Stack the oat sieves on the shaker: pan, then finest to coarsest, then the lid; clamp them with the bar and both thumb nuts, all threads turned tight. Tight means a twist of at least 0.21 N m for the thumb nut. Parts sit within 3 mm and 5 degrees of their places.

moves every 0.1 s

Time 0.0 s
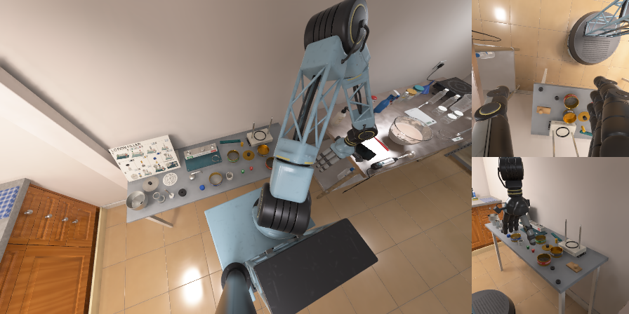C558 R646704370500600500408500461152t500408676i530590678m500590678r470590678e569549375

hold
R498501501500498500500t500503500i500497500m500497500r500497500
R496504504500496500500t500507500i500493500m500493500r500493500
R491508508500493500500t500510500i500490500m500490500r500490500
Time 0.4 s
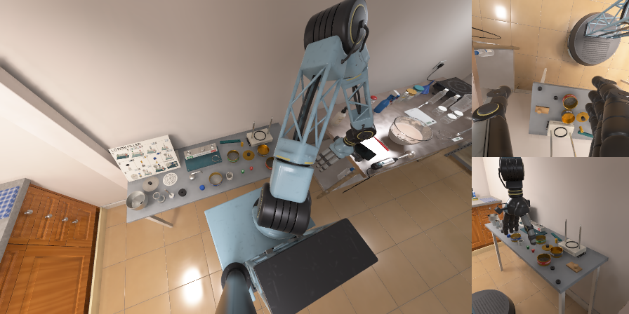C558 R645705371500600500410500457149t500413677i530585679m500585679r470585679e568549375

R487512513500489500500t500510499i500490499m500490499r500490499
R483516516500485500500t500509499i500490499m500490499r500490499
R480519519500482500500t500508500i500496500m500496500r500496500
R479520520500481500500t500506500i500496500m500496500r500496500
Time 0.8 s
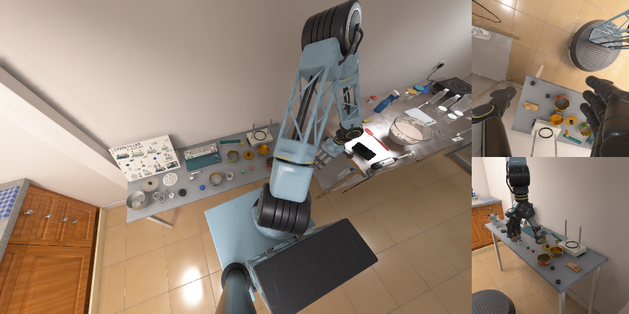C558 R637713378500600499422499438128t500423676i530575678m500575678r470575678e567551377

R478519521500481500500t500499501i500497501m500497501r500497501
R478519521501481500500t500509503i500490501m500490501r500490501
R478520521501481500500t500498499i500498500m500498500r500498500
R479520521500481500500t500502499
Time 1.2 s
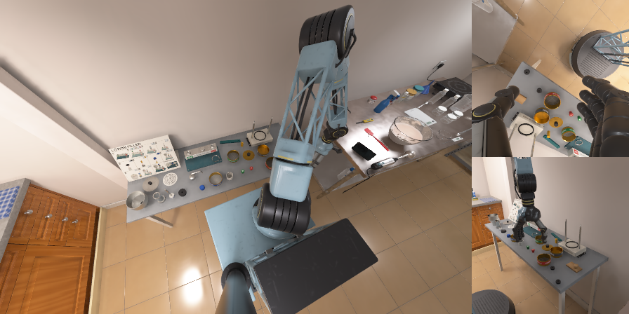C558 R628721387500600500442500419119t500426677i530569679m500569679r470569679e566554379

R478520521500480500500t500507500i500498500m500498500r500498500
R478520521501480500500t500519501i500491501m500491501r500491501
R478519520501481500500t500500499i500502500m500502500r500502500
R479519520500481500500
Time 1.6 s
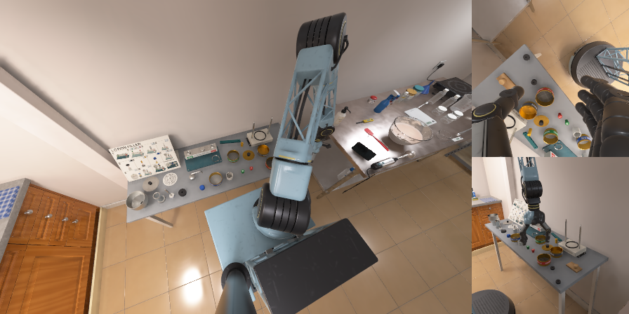C558 R619729395500600500468500405109t500434677i530567679m500567679r470567679e565558383

R478520521500481500500
R478520521501481500500
R478520520501481500500
R479520521500481500500
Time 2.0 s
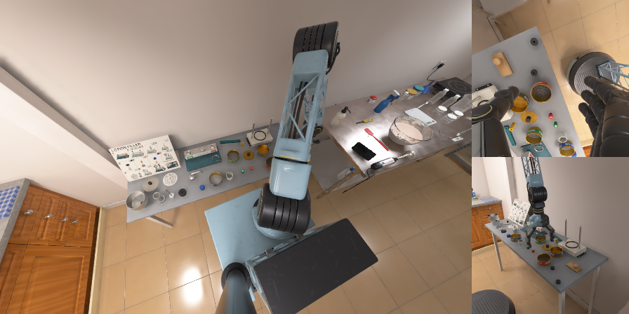C558 R610738404500600500495500400121t500427676i530571678m500571678r470571678e564563386

R478520522500481500500t500499500
R478520521500481500500
R479519520501481500500
R479520520501481500500
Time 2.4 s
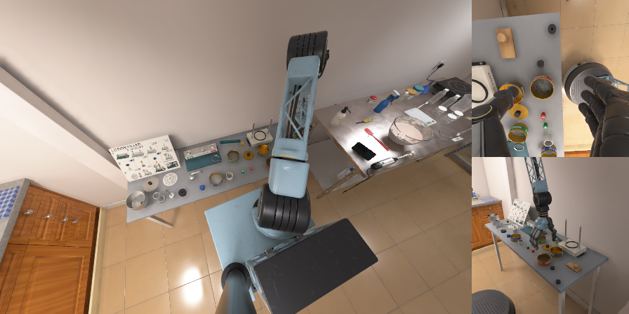C558 R601747413500600500523500403122t500427676i530571678m500571678r470571678e562570391

R478520521501481500500
R478520521500481500500
R478519521500481500500
R478520520500481500500
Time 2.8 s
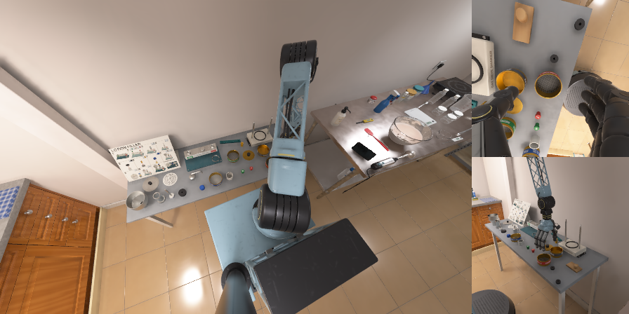C558 R592755421500600499549499413122t500426676i530571678m500571678r470571678e558577395

R479520520501481500500
R478520520501481500500
R479519521501481500500
R478520521500481500500
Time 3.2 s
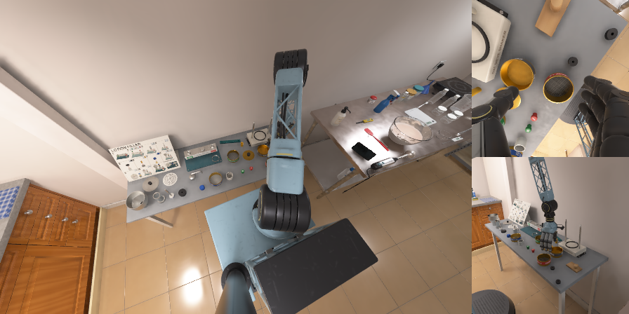C558 R583764430500600500572500430122t500426676i530571678m500571678r470571678e554585399

R478520521500481500500
R478520521500481500500
R479520520501481500500
R479519520501481500500
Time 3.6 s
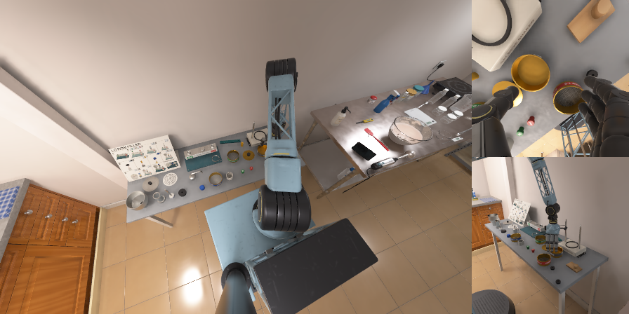C558 R574772439500600500588499453122t500426676i530571678m500571678r470571678e548595402

R480519520501481500500
R481517518500484501500
R485514514500487500500
R490510509501491500500
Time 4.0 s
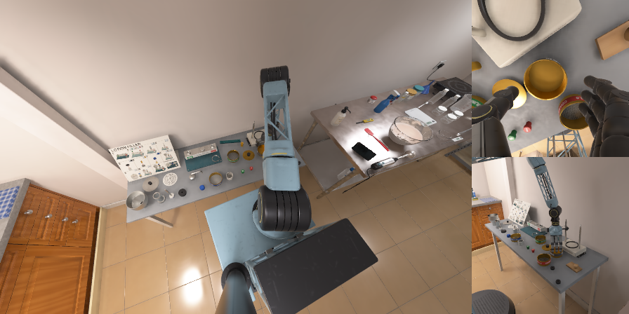C558 R567779445500600499597500474122t500426676i530571678m500571678r470571678e544603404

R494505506501494500500
R497502503
hold
hold
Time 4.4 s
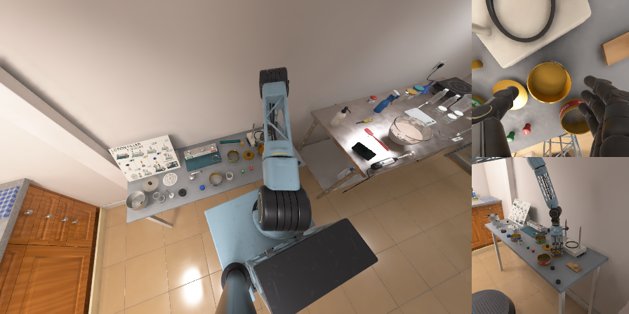C558 R566780447500600500597500478122t500426676i530571678m500571678r470571678e543605405

R500500500
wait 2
R500501500t500501500
R499506501t500504500i500497500m500497500r500497500
R498513502t500505500i500496500m500496500r500496500
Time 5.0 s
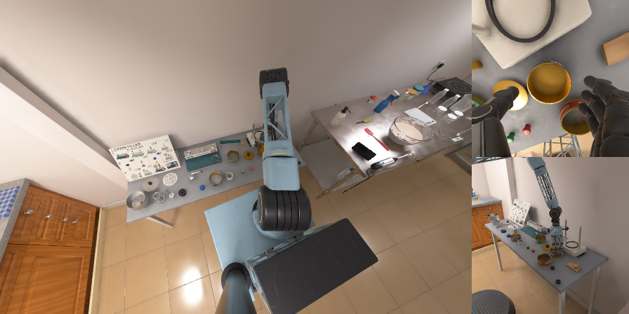C558 R566781447500600500597500477121t500427676i530571678m500571678r470571678e543606405

R498523502t500504500
R499527502t500500501i500501500m500501500r500501500
R500525500t500504501i500499500m500499500r500499500
R500518500t500501500i500498500m500498500r500498500
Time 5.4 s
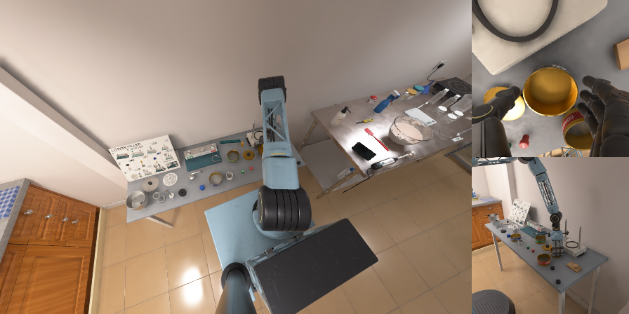C558 R565791447500600499597500477116t500430676i530569678m500569678r470569678e543616406

R500509500i500499500m500499500r500499500
R500503500t500506500i500496500m500496500r500496500
Rt500499500i500501500m500501500r500501500
Rt500503500i500498500m500498500r500498500
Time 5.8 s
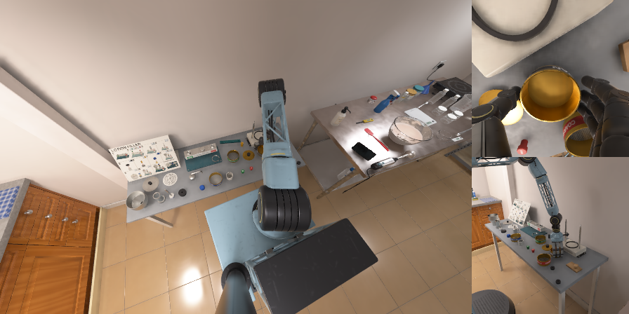C558 R565794448500600500597500477110t500433676i530567678m500567678r470567678e544618407

Rt500507501i500492501m500492501r500492501
Rt500512501i500492501m500492501r500492501
Rt500511501i500492501m500492501r500492501
Rt500511500i500492500m500492500r500492500
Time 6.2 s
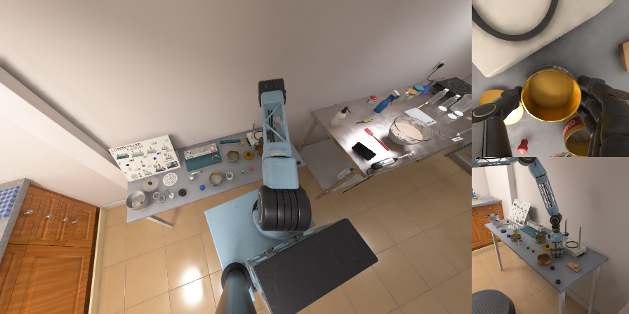C558 R565793448500600500597500477101t500439677i530558679m500563679r470558679e544618407

Rt500511500i500492500r500492500
Rt500511500i500492500r500492500
Rt500512501i500492500r500492500
Rt500512500
hold
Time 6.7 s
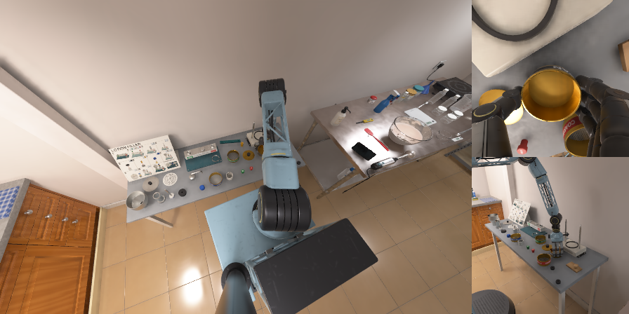C558 R565793448500600500597500477100t500439677i530555679m500563679r470555679e544618407

hold
R499492500
R499484499500498500500
R500478500500493500500
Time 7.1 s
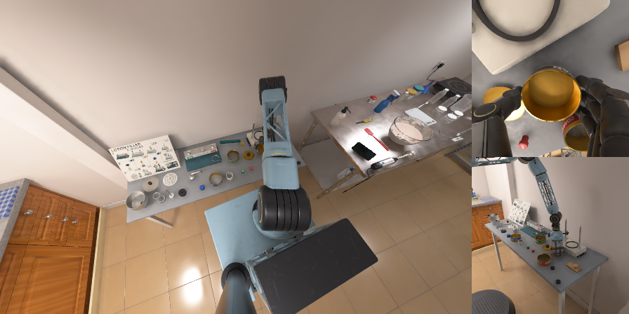C558 R565789447500600500598500480100t500439677i530555679m500563679r470555679e544615406

R501478498500487500500
R501482499500483500500
R501487499500482500500
R500490500499481500500
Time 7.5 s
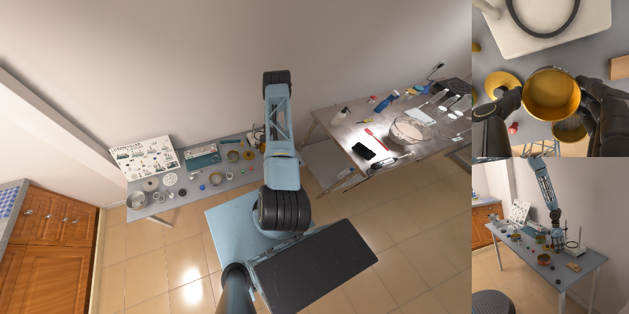C558 R565783447500600500600500504100t500439677i530555679m500563679r470555679e547607405

R500489501500481500500
R500487502500481500500
R500486501500481500500
R499487502500481500500
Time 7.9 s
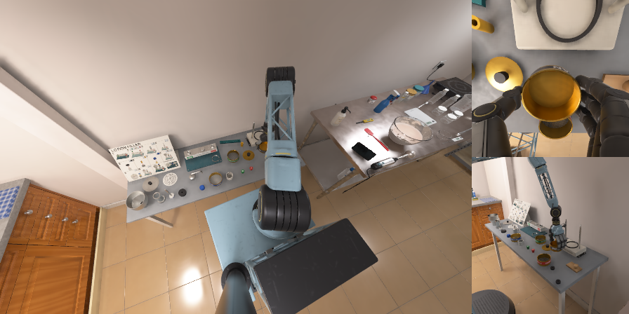C558 R565778448500600500595500532100t500439677i530555679m500563679r470555679e549603404

R499487504500481500500
R499488505500481500500
R499488506500481500500
R499489507500481500500
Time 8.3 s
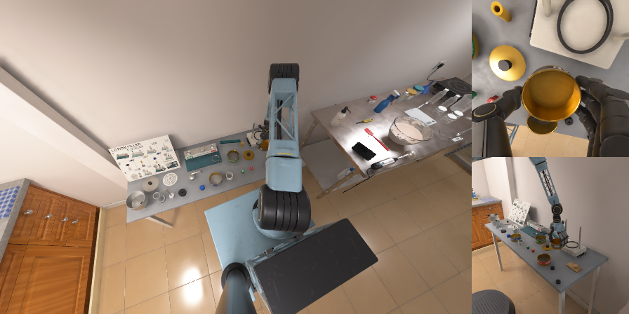C558 R565773450500600500582500557100t500439677i530555679m500563679r470555679e551599403

R498489509500481500500
R498491509500481500500
R498492510500481500500
R497493510500481500500
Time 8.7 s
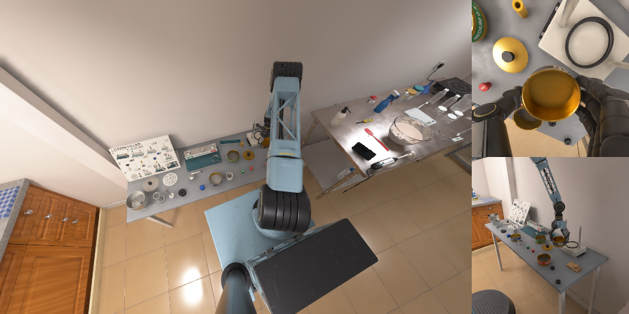C558 R564770454500600500563500578100t500439677i530555679m500563679r470555679e553597402

R497493511500481500500
R497494511500481500500e508500499
R497495510500481500500e508501499
R497496510500481500500e507503500
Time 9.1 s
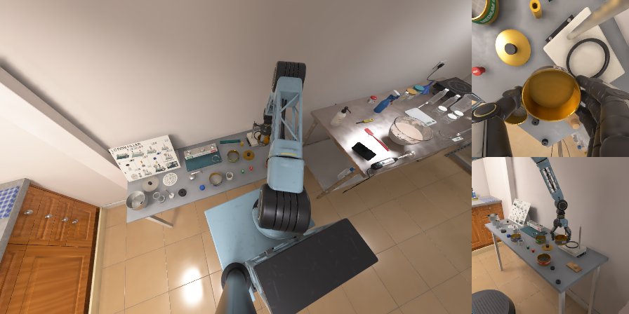C558 R562767458500600500539500592100t500439677i530555679m500563679r470555679e556597402

R497497511500481500500e505503500
R498499511500481500500e507505500
R499500511500481500500e508506500
R500500512501481500500e509508501
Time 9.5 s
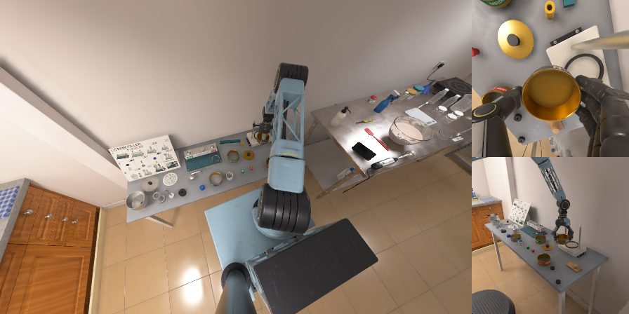C558 R562767463500600500511500599100t500439677i530555679m500563679r470555679e559599402

R502500514501482500500e509509501
R503503514500482500500e509512501
R505504515500482500500e511514501
R504505516501482500500e511515501
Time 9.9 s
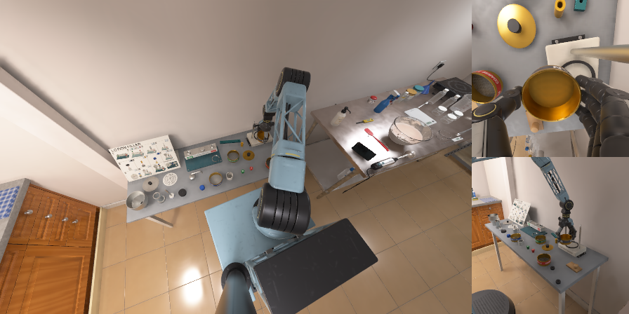C558 R563769469500600500485500599100t500439677i530555679m500563679r470555679e563604402

R502505518501482500500e510517501
R499507518500483500500
R496508519501484500500
R493509518501485500500
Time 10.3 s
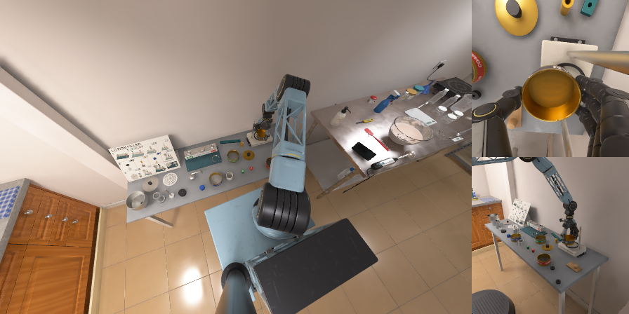C558 R562772477500600500461500592100t500439677i530555679m500563679r470555679e566612403

R492507517501486500500
R492505515501487500500
R494505513500488500500
R496503511500489500500
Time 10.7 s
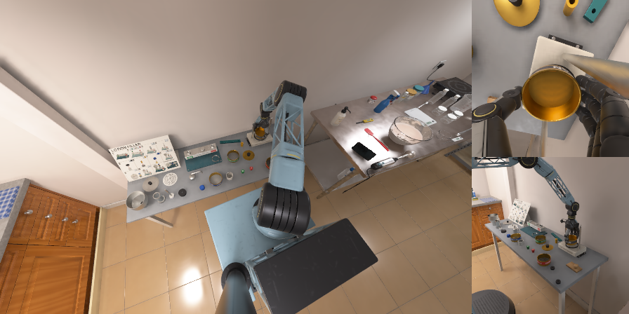C558 R560775483500600500444500583100t500439677i530555679m500563679r470555679e565620404

R498502508501489500500
R501501506501489499500
R503500504501489500500
R502500502500491500500
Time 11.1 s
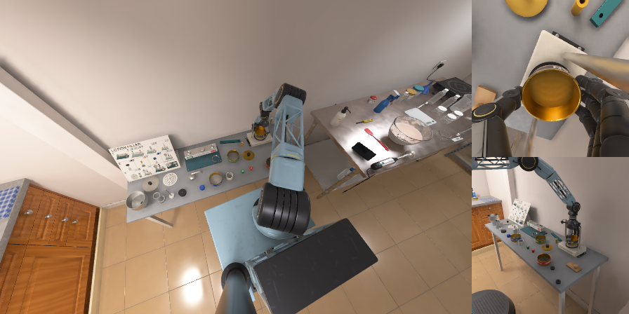C558 R560776486500600500431499573100t500439677i530555679m500563679r470555679e566624404

R502501500500495500500
R501500499500498500500
hold
hold
hold
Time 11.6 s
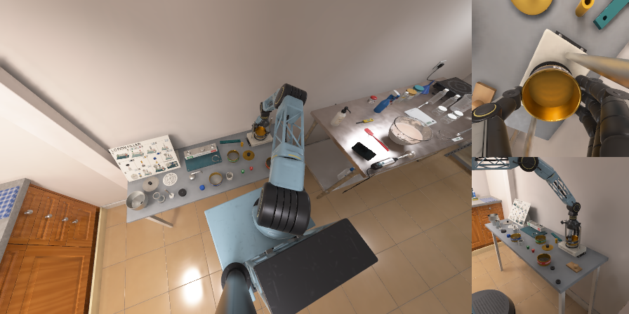C558 R560776486500600500429500571100t500439677i530555679m500563679r470555679e567624404

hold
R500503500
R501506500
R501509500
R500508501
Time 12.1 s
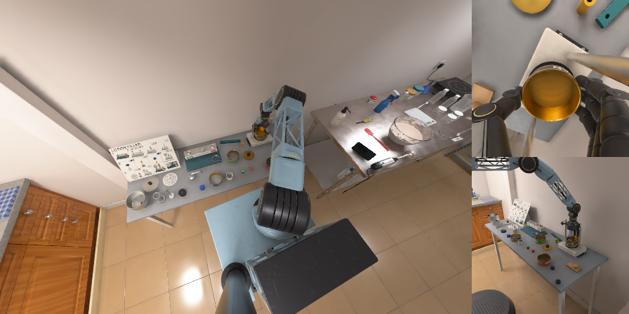C558 R561778486500600500429500571100t500439677i530555679m500563679r470555679e566627404

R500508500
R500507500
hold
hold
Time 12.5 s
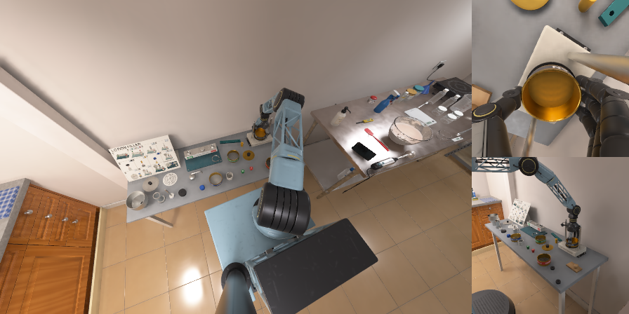C558 R561781486500600500429500571100t500439677i530555679m500563679r470555679e566630404

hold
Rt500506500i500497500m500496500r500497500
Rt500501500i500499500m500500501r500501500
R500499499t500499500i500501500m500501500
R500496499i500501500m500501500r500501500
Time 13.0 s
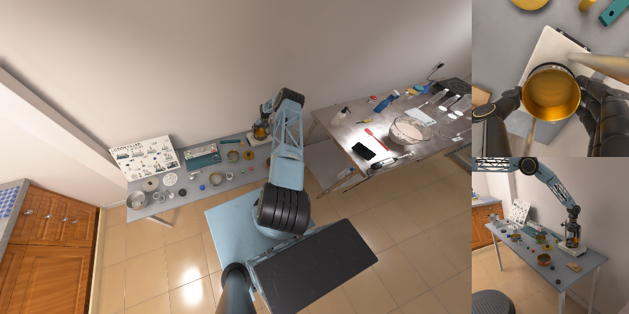C558 R561781486500600500429500571103t500438677i530556679m500564679r470556679e566629404

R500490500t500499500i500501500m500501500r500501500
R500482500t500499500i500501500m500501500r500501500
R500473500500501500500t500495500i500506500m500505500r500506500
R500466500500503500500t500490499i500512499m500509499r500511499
